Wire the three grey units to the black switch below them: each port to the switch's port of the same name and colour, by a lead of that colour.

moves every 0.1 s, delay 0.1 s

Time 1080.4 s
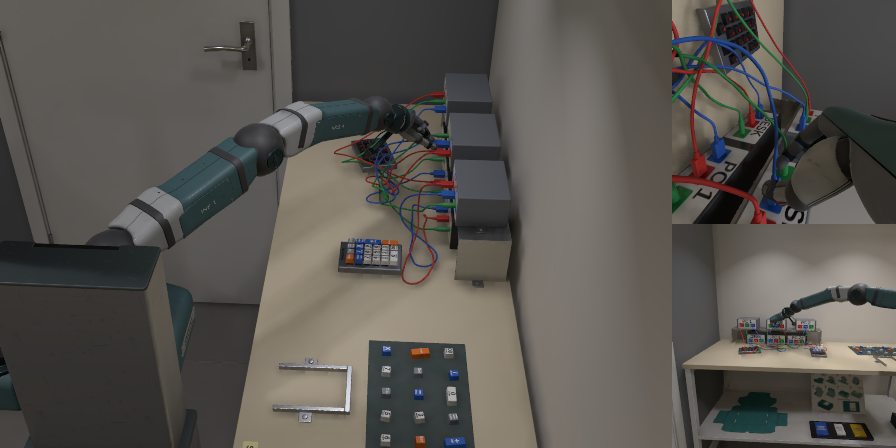C537 R559752677576565505494498600006t515532624i515562626m506544574e466698580

R504500500t500504500i501495500
R507501499500501500500t500504500i501495500
R508502499t500504499i500495499
R508501499t500517494i502484493m500500498
R508501499t499521492i503480491m500500497
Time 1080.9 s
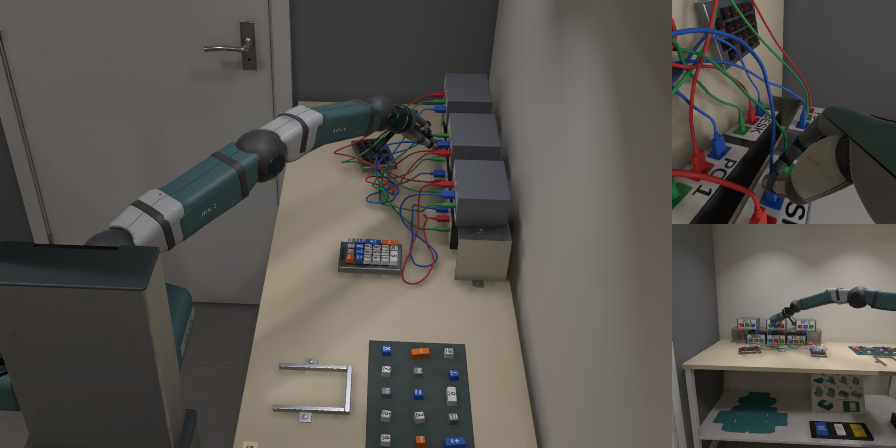C537 R560752677575565505495498600000t519537624i516555625m506544574e467702581

R509501498500501500500t499523491i504478490m500500497
R511502498t498525489i503476488m500500497
R511503498i500476488m500500497
R513502498500501499500t496521491i501478490m500500497
R515503497501501499500t496520492i502480491m500500497
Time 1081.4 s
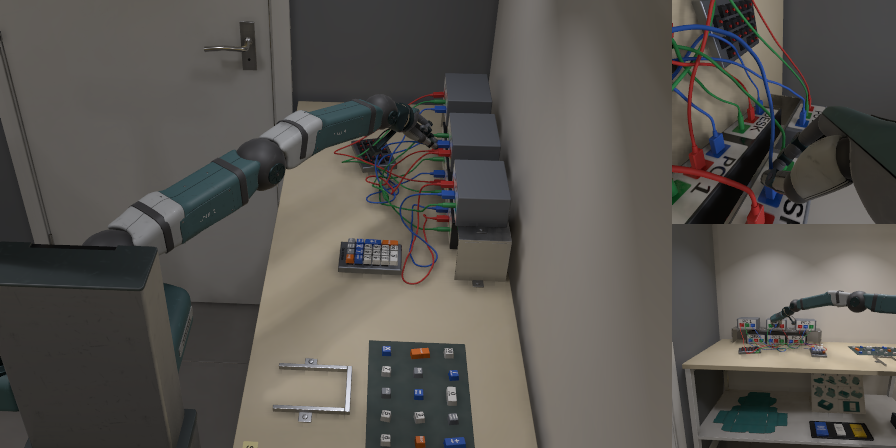C537 R561751677575566504496499600000t522538624i518555625m506544569e467706581

R515504496t496518493i502482492m500500497
Rt495517494i501484493m500500497
Rt495516495i501485494m500500497
Rt493515495i499486494
R514504496
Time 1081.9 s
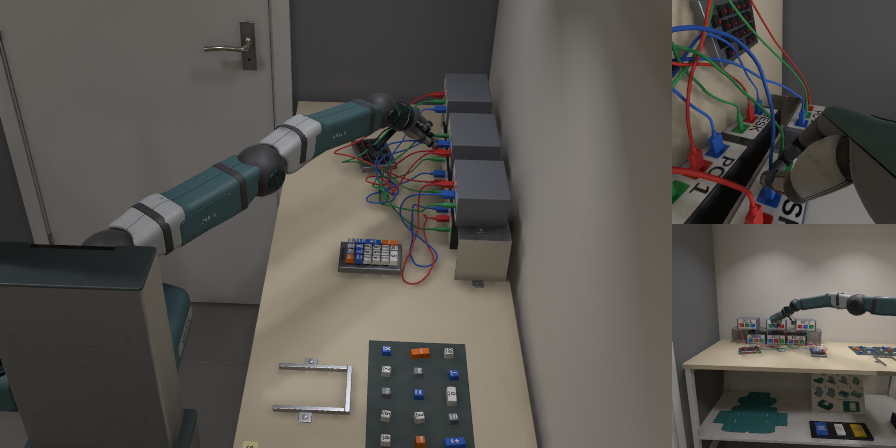C537 R561751677575566504496499600000t522538624i518555625m506544564e468710581

R509502498t494508497i500492497m500500501
R503500500501499499500t493496499i499505499m500500506
R502500500t493488500i498513500
Rt493487501i498514501m500500505
R502498500t492484502i497515502
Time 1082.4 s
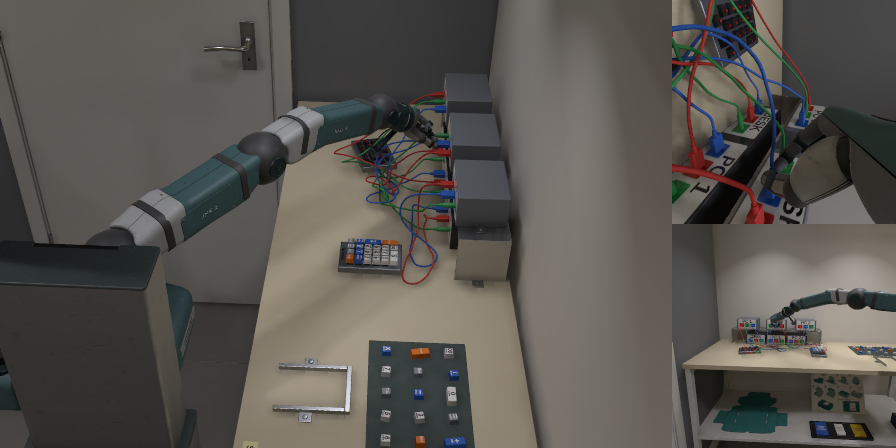C537 R561751677575566504496498600002t520535623i517559624m506544569e467703581

R501500502t495490501i497510501m500500502
R498500503t499497500i499502500m500500502
R497500501i500498500m500500502
Rt501502500m500500502
R500500500t501502500m500500502
